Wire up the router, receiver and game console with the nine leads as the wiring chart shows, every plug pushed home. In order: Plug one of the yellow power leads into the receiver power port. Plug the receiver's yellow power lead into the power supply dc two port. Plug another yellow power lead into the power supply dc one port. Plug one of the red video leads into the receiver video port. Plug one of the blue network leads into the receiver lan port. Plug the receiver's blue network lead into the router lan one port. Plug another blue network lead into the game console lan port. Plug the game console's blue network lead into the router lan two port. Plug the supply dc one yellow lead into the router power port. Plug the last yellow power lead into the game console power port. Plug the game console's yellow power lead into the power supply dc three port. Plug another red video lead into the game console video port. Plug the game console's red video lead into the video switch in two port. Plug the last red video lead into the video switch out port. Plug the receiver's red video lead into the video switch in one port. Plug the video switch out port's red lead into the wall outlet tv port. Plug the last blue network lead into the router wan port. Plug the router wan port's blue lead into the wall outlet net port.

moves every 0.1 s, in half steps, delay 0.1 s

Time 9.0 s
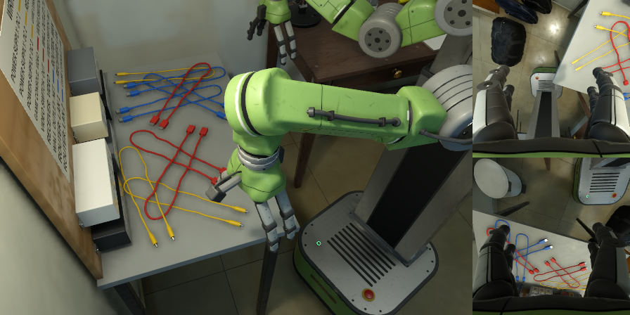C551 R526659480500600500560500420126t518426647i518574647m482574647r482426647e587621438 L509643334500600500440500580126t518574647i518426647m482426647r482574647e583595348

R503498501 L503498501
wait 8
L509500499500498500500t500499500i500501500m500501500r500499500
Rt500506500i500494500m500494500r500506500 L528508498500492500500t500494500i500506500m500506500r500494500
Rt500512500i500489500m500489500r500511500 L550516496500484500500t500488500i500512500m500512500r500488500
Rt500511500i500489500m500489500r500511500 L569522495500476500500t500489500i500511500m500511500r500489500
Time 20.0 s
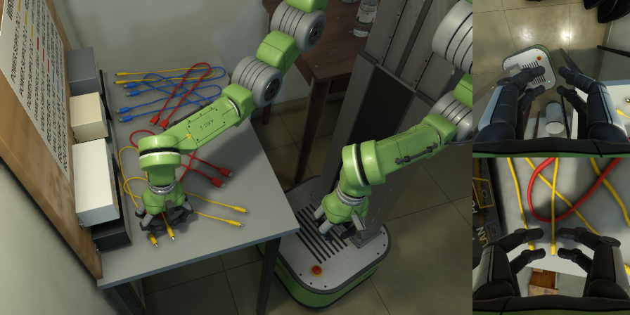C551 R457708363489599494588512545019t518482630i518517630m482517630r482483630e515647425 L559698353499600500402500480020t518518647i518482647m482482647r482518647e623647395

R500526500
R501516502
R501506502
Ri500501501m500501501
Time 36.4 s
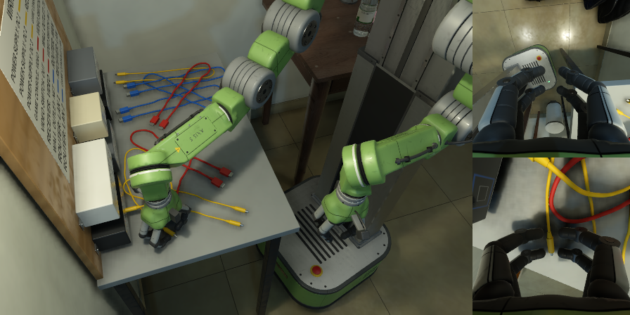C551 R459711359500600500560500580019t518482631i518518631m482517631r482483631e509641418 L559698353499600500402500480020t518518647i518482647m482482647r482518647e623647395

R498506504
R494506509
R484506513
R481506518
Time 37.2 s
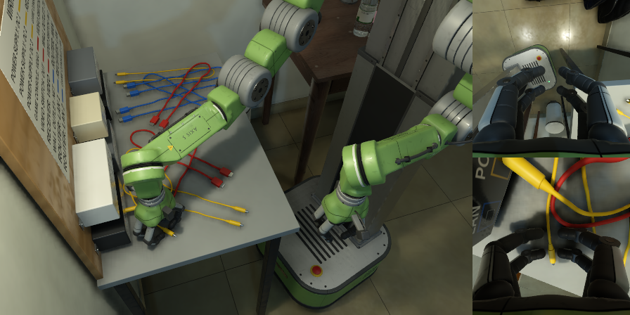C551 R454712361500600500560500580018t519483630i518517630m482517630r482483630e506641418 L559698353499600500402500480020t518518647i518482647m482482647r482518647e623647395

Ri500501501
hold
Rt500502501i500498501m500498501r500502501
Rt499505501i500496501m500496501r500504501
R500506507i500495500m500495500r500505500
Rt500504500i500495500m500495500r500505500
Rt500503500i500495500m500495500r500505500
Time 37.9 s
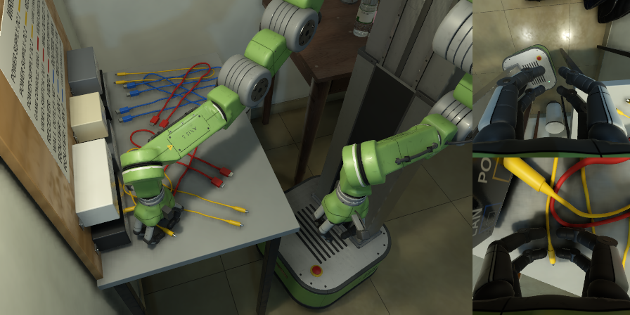C551 R454712362500600500560501580011t518487631i518514631m482514631r482486631e506641418 L559698353499600500402500480020t518518647i518482647m482482647r482518647e623647395

Rt500503500i500495500m500500501r500500501
Rt500503500i500495500m500501500r500499500
Rt500504500i500495500
Rt500504500i500495500
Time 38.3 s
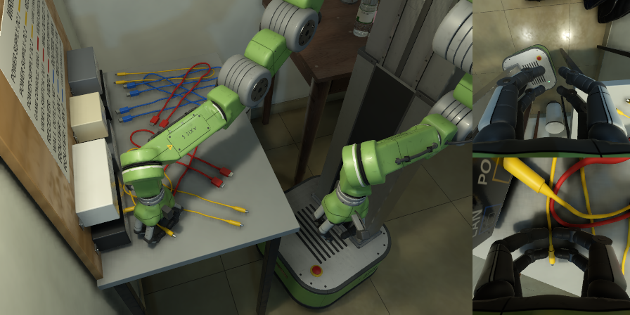C551 R454712362500600499560501580002t518491630i518508630m482512630r482488630e506641418 L559698353499600500402500480020t518518647i518482647m482482647r482518647e623647395

Rt500504500i500495500
Rt500499500i500499500
Rt500509493i500485490m500485491r500516491
Rt500519484i500472476m500472478r500528478
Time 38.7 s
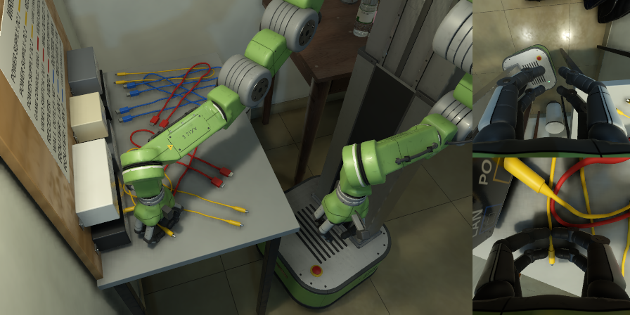C551 R454712362499600500560501580000t518492631i518508631m482513630r482487631e506641418 L559698353499600500402499480020t518518647i518482647m482482647r482518647e623647395

Rt500525478i500466465m500466468r500534468
R501502502t500523480i500467467m500468470
R501494502i500468469m500467471r500533471
R502482503t500521482i500468469
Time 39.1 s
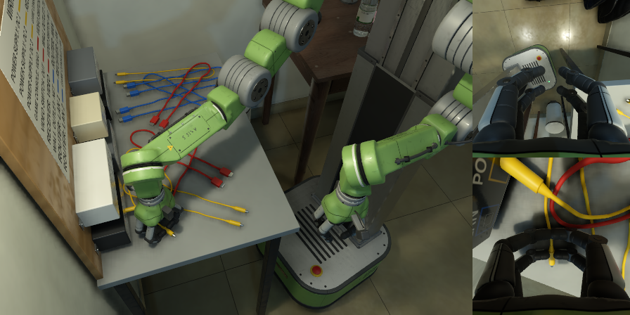C551 R454712362500600500560500580000t518495628i518505628m482510628r482491628e506641418 L559698353499600500402500480020t518518647i518482647m482482647r482518647e623647395

R505460504t500522481
R508446504i500467468
R507450503i500467467
R507464503
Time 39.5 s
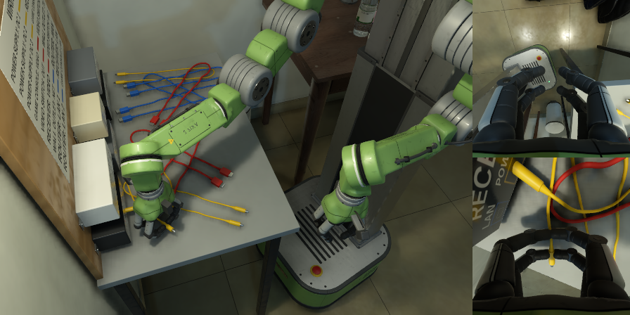C551 R455705362500600500560501580000t518495629i518505629m482510628r482490628e507641419 L559698353500600500402500480020t518518647i518482647m482482647r482518647e623647395

R504480502
R501492502
hold
R501498502
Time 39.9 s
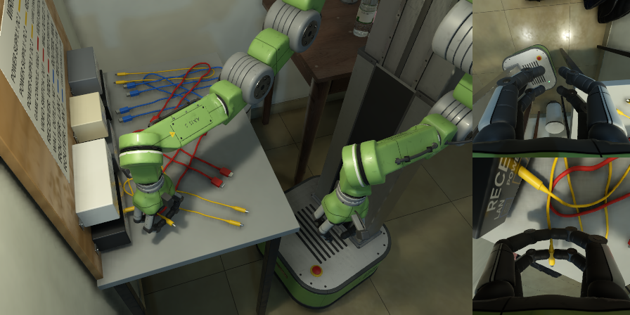C551 R455700362500600500560500580000t518495629i518505629m482510628r482490628e508640419 L559698353500600500402500480020t518518647i518482647m482482647r482518647e623647395

hold
R502494503500502500500
R502480511500508500500
R502466525500520500500
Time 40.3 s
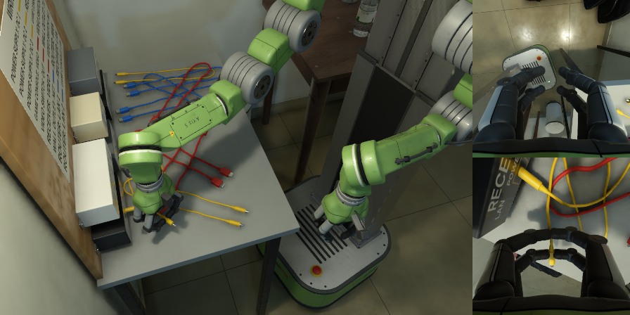C551 R456698363500600500562500578000t518495629i518505629m482510628r482490628e508640420 L559698353500600500402500480020t518518647i518482647m482482647r482518647e623647395

R501458545500542500500
R497458564500564500500
R489472582502580499500
R479490591502592499500
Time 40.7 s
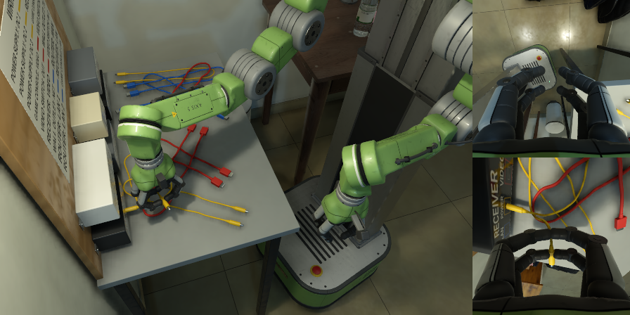C551 R455691373499600499586501552000t518495629i518505629m482510628r482490628e510642425 L559698353499600500402500480020t518518647i518482647m482482647r482518647e623647395

R473498593502598499500
R470500592502598499500
R467500591502598499500
R466500590502598499500
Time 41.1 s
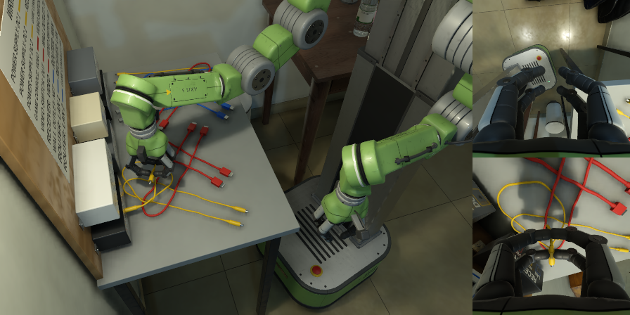C551 R448691396500600500596500472000t518495629i518505629m482510628r482490628e510647438 L559698353499600500402500480020t518518647i518482647m482482647r482518647e623647395

R466500590502598499500
R466502590503594501500
R468506589503588501500
R470518582500578500500
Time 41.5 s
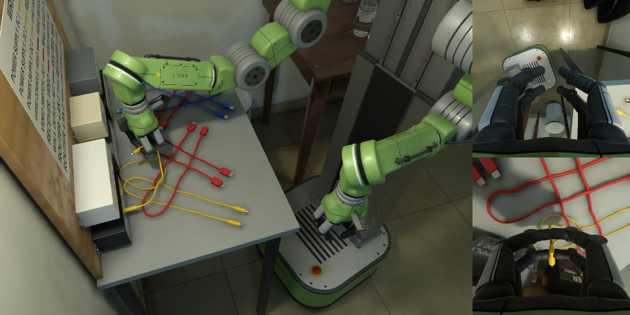C551 R440691415500600500555500416000t518495629i518505629m482510628r482490628e508650445 L559698354499600500402500480020t518518647i518482647m482482647r482518647e623647395

R475542567500554500500e497514528
R477556549501530502500
R472554523501512502500
R472542504
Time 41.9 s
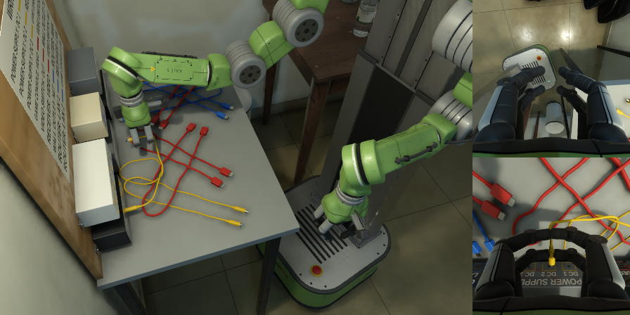C551 R434702426501600500529500404000t518495629i518505629m482510628r482490628e506653450 L559698354500600500402500480020t518518647i518482647m482482647r482518647e623647395

R476526497
R485512496
R493502497
hold
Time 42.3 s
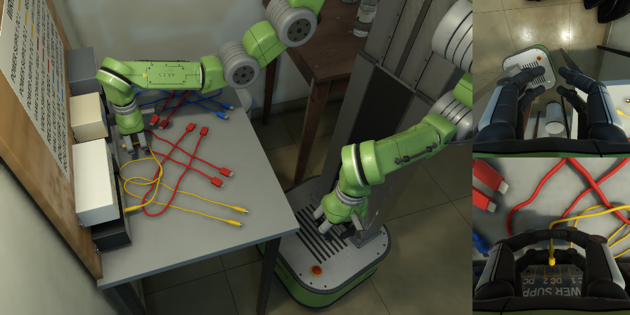C551 R430706425501600500529500404000t518495629i518505629m482510628r482490628e503652449 L559698353500600500402500480020t518518647i518482647m482482647r482518647e623647395

hold
hold
hold
R499498498500502500500
R496498498
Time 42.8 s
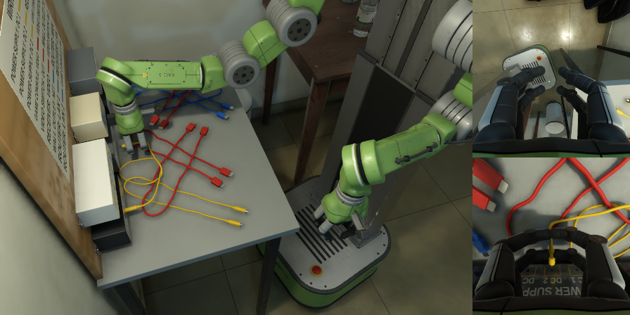C551 R430706425500600500530500404000t518495629i518505629m482510628r482490628e503652449 L559698354500600500402500480020t518518647i518482647m482482647r482518647e623647395

R493498497
R491498497
R491498497
R488498496500502500500
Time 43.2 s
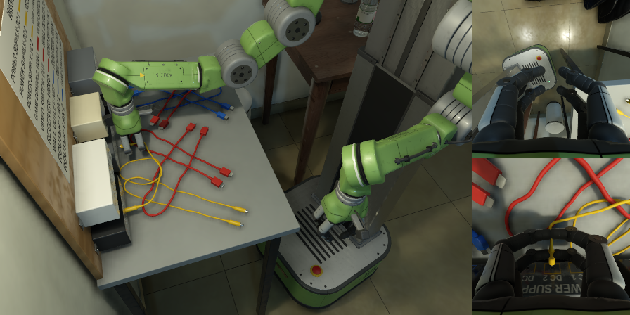C551 R428706425500600500529500404000t518495629i518505629m482510628r482490628e501651448 L559698354500600500402500480020t518518647i518482647m482482647r482518647e623647395

R491498497
hold
R494498499
hold
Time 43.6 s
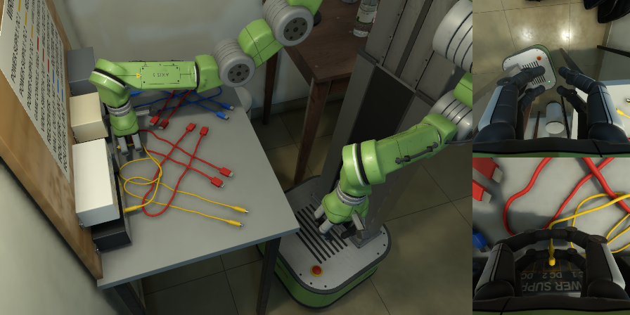C551 R427706424501600500528500404000t518495629i518505629m482510628r482490628e499650448 L559698354499600500402499480020t518518647i518482647m482482647r482518647e623647395

hold
R493498500
R489498498
R483496497
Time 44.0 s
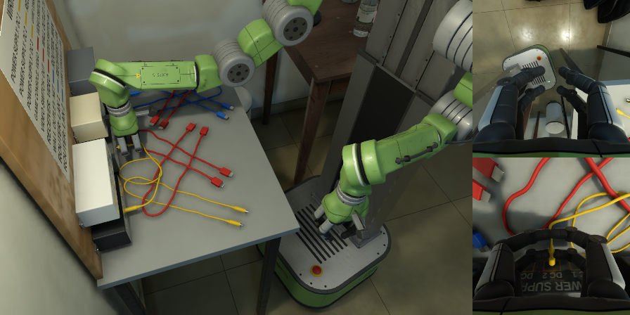C551 R427706424500600500528500404000t518495629i518505629m482510628r482490628e499650448 L559698354499600500402499480020t518518647i518482647m482482647r482518647e623647395

R479496494
R477496494
R482498495
R486498497
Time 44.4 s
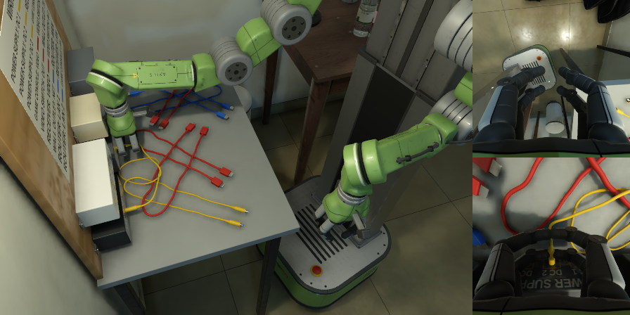C551 R425706423500600500528500404000t518495629i518505629m482509628r482490628e497649447 L560698354499600500402499480020t518518647i518482647m482482647r482518647e623647395

R493498500
R497498499
R500498500
R500498500
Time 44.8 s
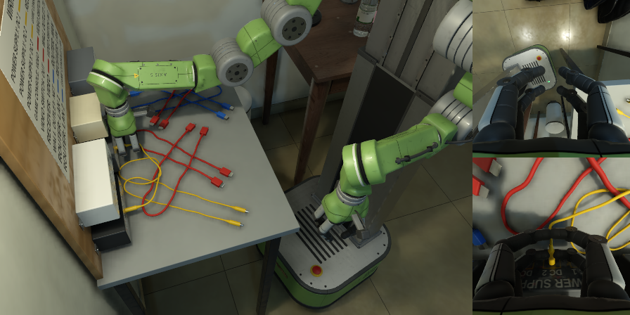C551 R425706423500600500528500404000t518495629i518505629m482509628r482490628e498649447 L559698354499600500402500480020t518518647i518482647m482482647r482518647e623647395

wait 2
Rt501520483i500470472m500470475r500531475
Rt501509492i500484487m500482488r500518488
Rt500494500i500505499m500501500r500500499
Rt500488502i500513502m500508502r500492502
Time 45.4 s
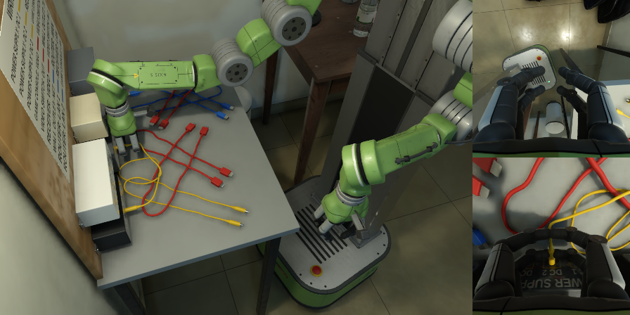C551 R425706424500600500528500404000t518492629i518506629m482510629r482489629e498649447 L559698354499600500402500480020t518518647i518482647m482482647r482518647e623647395

Rt500488502i500514502m500509502r500492502
Rm500509502r500492502
Rt500498500i500504501m500503501r500497501
Rt500501500r500500501
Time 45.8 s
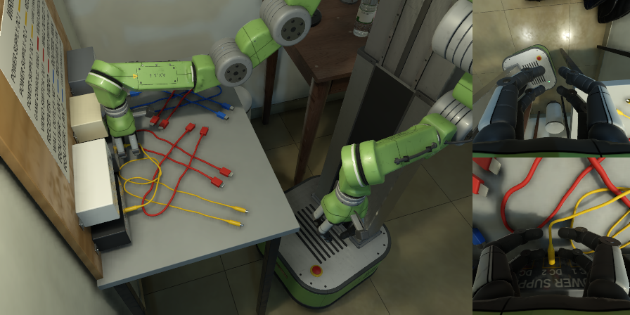C551 R425706423500600500528500404021t518481631i518518631m482519631r482481631e498649447 L559698353500600500402500480020t518518647i518482647m482482647r482518647e623647395

R504494502i500499500m500498500r500501500
R506486501m500499500
R515476504
R530466509500498500500
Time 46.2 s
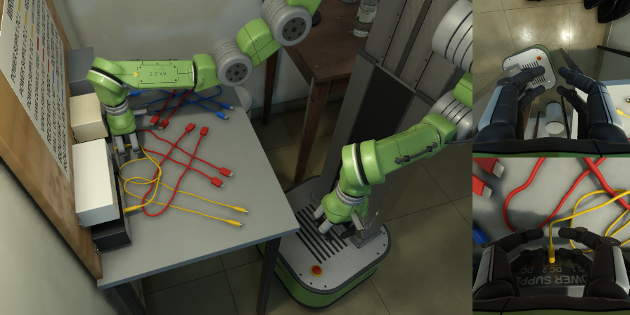C551 R426703424500600500528500404020t518482631i518518631m482518631r482482631e499650448 L559698354500600500402500480020t518518647i518482647m482482647r482518647e623647395

R548464504500488500500
R565470493500472500500
R573482473500450500500
R576492447502428499500
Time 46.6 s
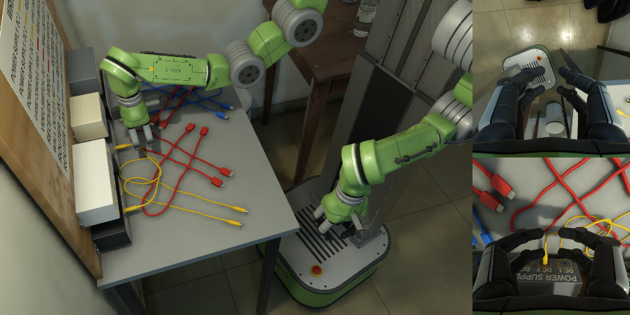C551 R437697423499600500542500409019t518482631i518518631m482518631r482482631e506652449 L559698354500600500402500480020t518518647i518482647m482482647r482518647e623647395

R573498432502412499500
R572500428501406497500
R572500428499406498500
R572500428499404498500
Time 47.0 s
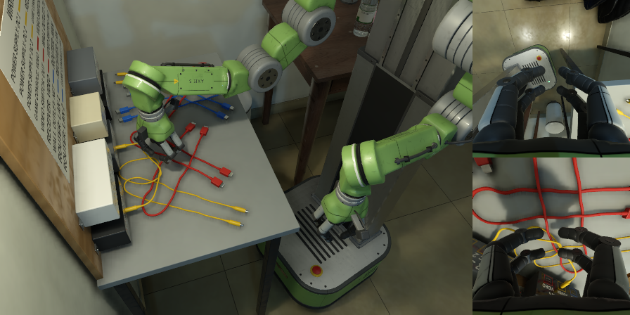C551 R452697409500600500589500454019t518482631i518518631m482518631r482482631e516653446 L559698353500600500402500480020t518518647i518482647m482482647r482518647e623647395

R571500429500404500500
R572502428500406500500
R572502428499406498500
R571504429499406498500
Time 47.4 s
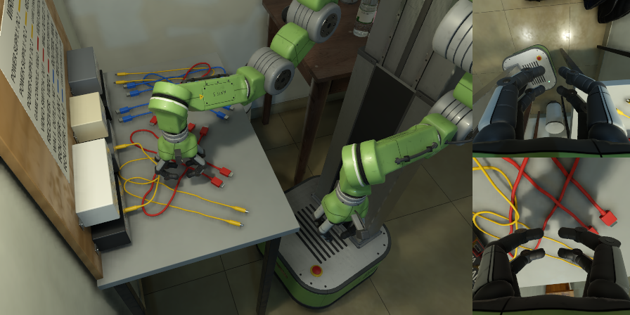C551 R470698391500600501595500532019t518482631i518518631m482518631r482482631e525652442 L559698353500600500402500480020t518518647i518482647m482482647r482518647e623647395

R569502427499406498500
R572500428499406498500
R571504429497414499500
R568510433497430499500
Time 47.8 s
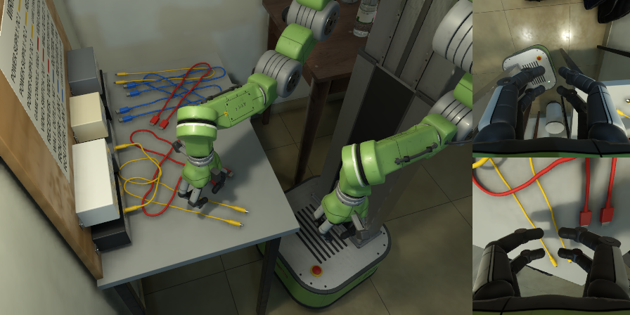C551 R483698377500600501558499581019t518482631i518518631m482518631r482482631e528651438 L559698353500600500402500480020t518518647i518482647m482482647r482518647e623647395

R556516444499452498500
R538518463500476500500
R521514481498492501500
R510506493
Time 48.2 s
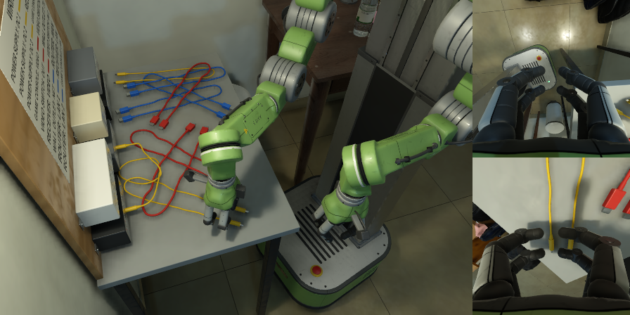C551 R494702366500600501531499595019t518482631i518518631m482518631r482482631e530650432 L559698353500600500402500480020t518518647i518482647m482482647r482518647e623647395

hold
R499498503
hold
hold
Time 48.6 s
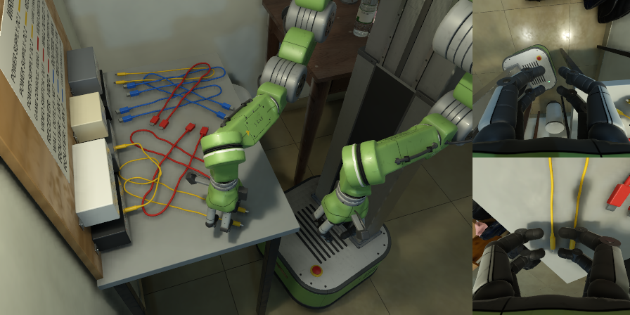C551 R494702365500600500531500595019t518482631i518518631m482518631r482482631e531651432 L559698353500600500402500480020t518518647i518482647m482482647r482518647e623647395

R499506503505500497500
R499514503511500495500
R499524503516498494500
R501530504518498495500
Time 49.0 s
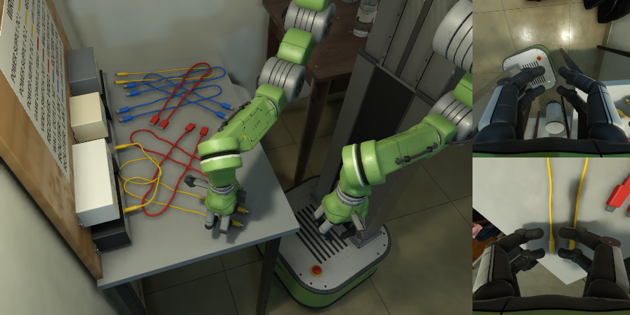C551 R494706366503600508530492595019t518482631i518518631m482518631r482482631e529649429 L559698353499600500402500480020t518518647i518482647m482482647r482518647e623647395

R499530503512500497500
R499526503
R502518503500500500500
R502510503
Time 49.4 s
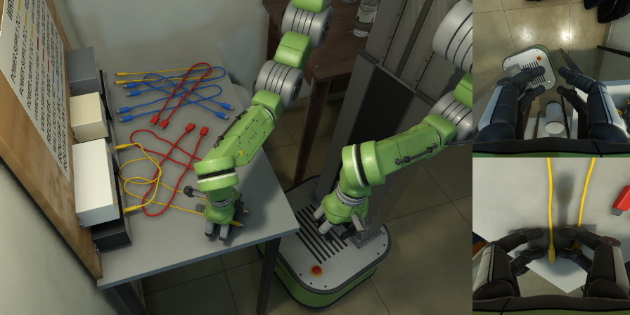C551 R494711366504599513530486594019t518483631i518518631m482518631r482482630e528649426 L559698353499600500402500480020t518518647i518482647m482482647r482518647e623647395

hold
R502506503r500500501
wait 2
Rt500501501i500497500m500497500r500502501
Rt500503501i500495500m500495500r500504501
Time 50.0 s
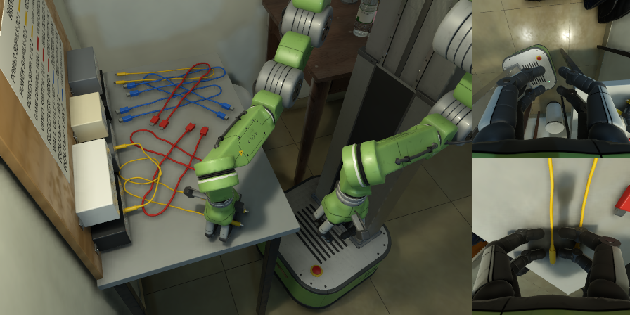C551 R494711366504599513530487594017t518484630i518517631m482517631r482484630e528649426 L559698353499600500402500480020t518518647i518482647m482482647r482518647e623647395

Ri500495500m500495500
Rt500503501i500495500m500495500r500504501
Rt500502501i500495500m500495500r500504501
Rt500502501i500495500m500495500r500504501
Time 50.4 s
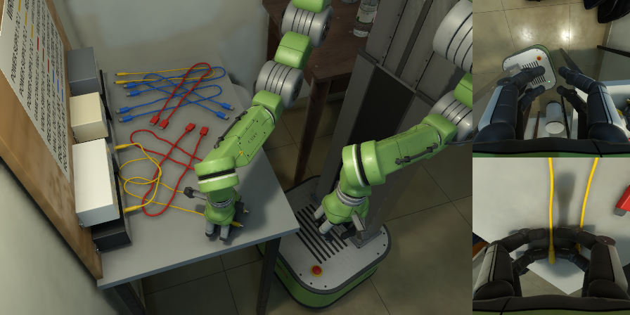C551 R494711366504599513530487594008t518488630i518512631m482512631r482488630e528649426 L559698353499600500402500480020t518518647i518482647m482482647r482518647e623647395

Rt500503501i500495500m500500499r500499501
Rt500503500i500495499
Rt500504500i500495499
Rt500504501i500495500
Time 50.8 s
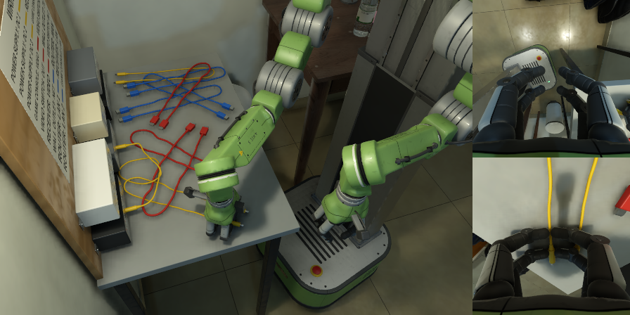C551 R494711366504599513530486594000t518491630i518507631m482512631r482488630e528649426 L559698353499600500402500480020t518518647i518482647m482482647r482518647e623647395

Ri500495500
Rt500504497i500492495m500492496r500507497
Rt500514489i500477481m500477485r500522485
Rt500522480i500467466m500468472r500532471
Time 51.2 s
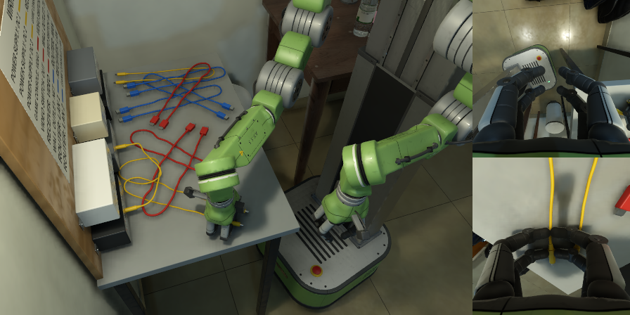C551 R494712366504599513530486594000t518492630i518506631m482510629r482490630e528649426 L559698353499600500402500480020t518518647i518482647m482482647r482518647e623647395

R501502504t500524478i500465462m500466468r500534467
R501494504m500467469r500534469
R501484504497500502500t501523480i500466464
R502462503489500505500t501523481i500467465
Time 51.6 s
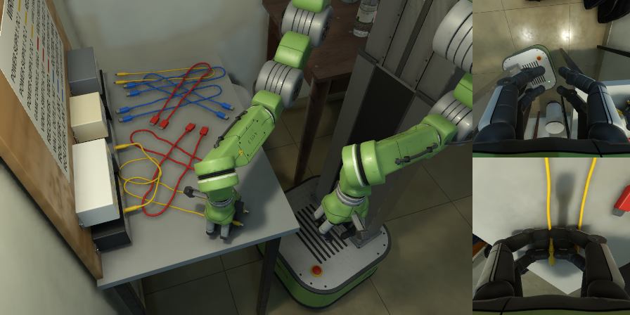C551 R494711366504599513530487594000t518493628i518504629m482510629r482490629e528649426 L559698353500600500402500480020t518518647i518482647m482482647r482518647e623647395

R503448505483500504500i500467466
R501450504483500504500
R502462503488500503500
R501480502
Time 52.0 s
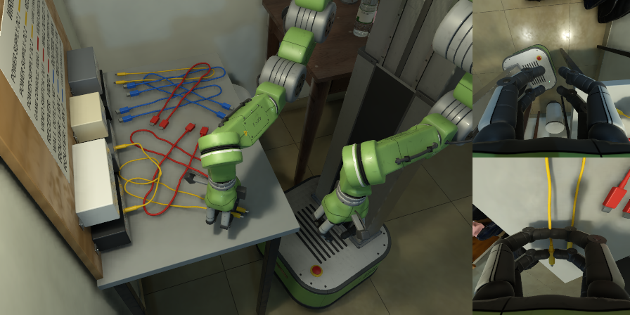C551 R494700366500600501530499595000t519493629i518504629m482510629r482490629e531650432 L559698354499600500402500480020t518518647i518482647m482482647r482518647e623647395

R500494500498500501500
hold
hold
R501498502
hold
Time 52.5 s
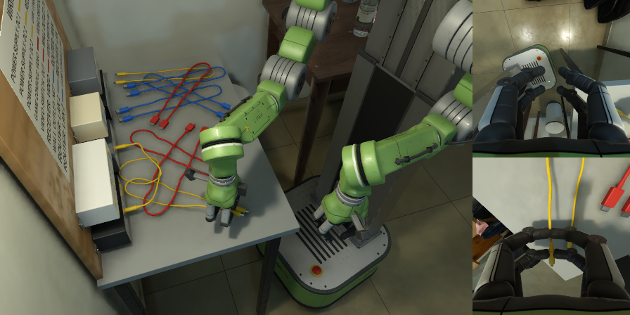C551 R494700366500600500530500595000t519493629i518504629m482510629r482490629e531650433 L559698353500600500402500480020t518518647i518482647m482482647r482518647e623647395

hold
R496484508500508500500
R487468513498520501500
R473460528498540501500
R460458541497562502500t499523481
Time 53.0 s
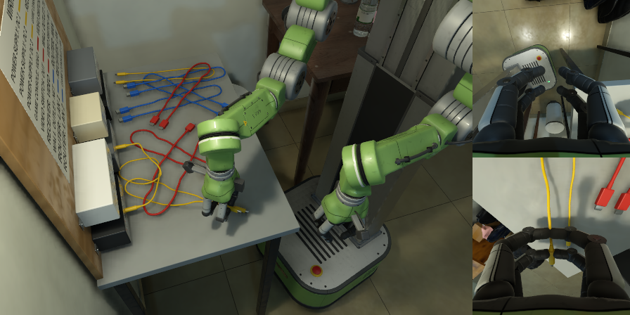C551 R492695368500600499540501591000t519493629i518504629m482510629r482490629e531649433 L559698353500600500402500480020t518518647i518482647m482482647r482518647e623647395

R449472553497578502500
R441488559498590504500
R437498561498594504500i500467465
R436500562499596506500
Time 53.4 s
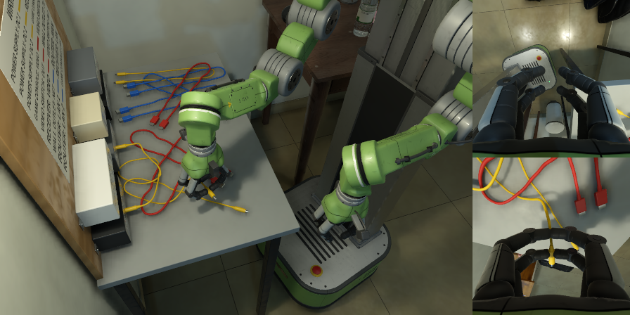C551 R480691379496600498586504551000t518494629i518504630m482510629r482490629e528650438 L559698353499600500402500480020t518518647i518482647m482482647r482518647e623647395

R437498561500596507500t500522480
R436498559500596507500
R436500559502594506500
R436500559502594506500
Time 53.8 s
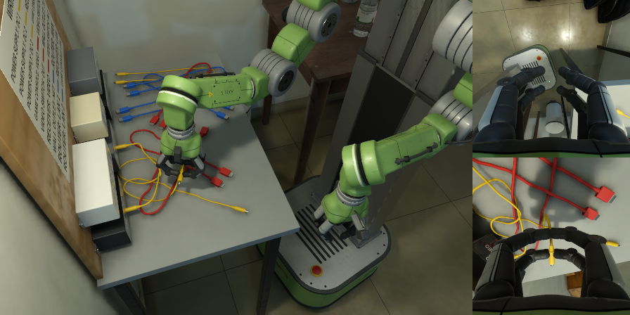C551 R465691393492600501598508481000t518494629i518504630m482510629r482490629e525653441 L559698353499600500402500480020t518518647i518482647m482482647r482518647e623647395

R437500561504596507500
R437500561506596506500
R436504559505588504500
R439514557505578504500
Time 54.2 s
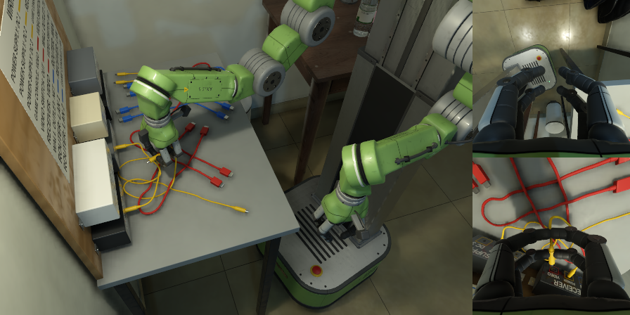C551 R449691407493599511555513418000t518494629i518504630m482510629r482490629e515652441 L559698353499600500402500480020t518518647i518482647m482482647r482518647e623647395

R446536548504556502500
R452554537502532503500
R457554519501514502500
R463544503499504503500
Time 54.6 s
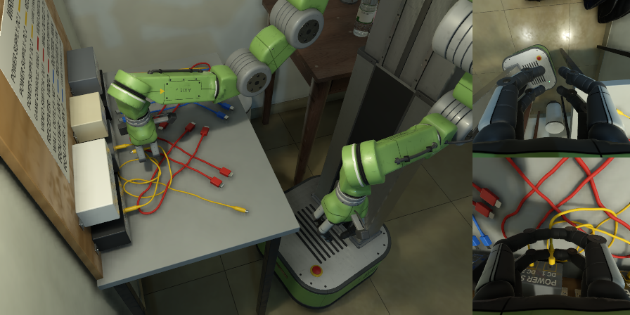C551 R438701416496599515529516406000t518494629i518504630m482510629r482490629e507653442 L559698354500600500402500480020t518518647i518482647m482482647r482518647e623647395

R472528494
R484514494
R493504497
hold
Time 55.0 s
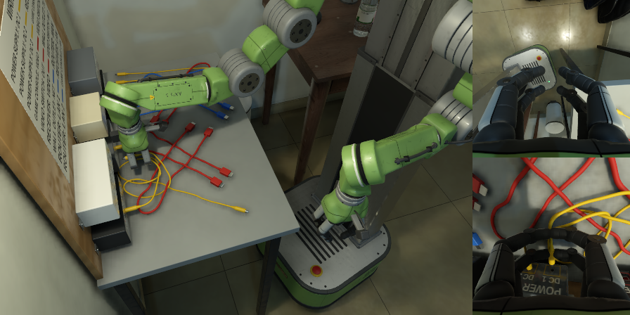C551 R434706415495599515529516405000t518494629i518504630m482510629r482490629e504653441 L559698353500600500402500480020t518518647i518482647m482482647r482518647e624647395

R502498499
Ri500466465
hold
hold
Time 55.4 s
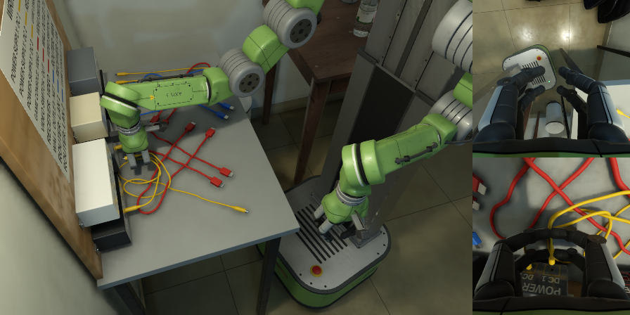C551 R434706414495599515529516406000t518494629i518504630m482510629r482490629e505653441 L559698354500600500402500480020t518518647i518482647m482482647r482518647e623647395

R500498500
R496498501500498500500
R493498500
R490498499500496500500
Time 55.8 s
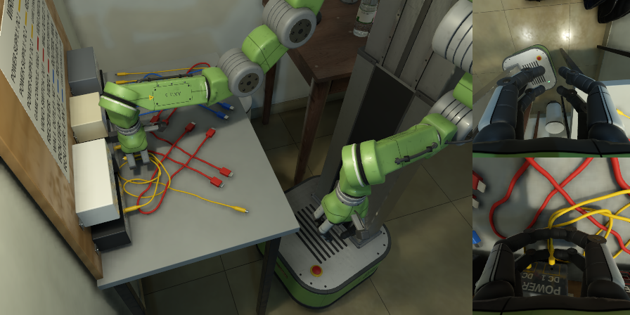C551 R433706414495599515530516406000t518494629i518504630m482510629r482490629e504652441 L559698353500600500402500480020t518518647i518482647m482482647r482518647e623647395

R489498498
R489498498
R491498497
R494498499
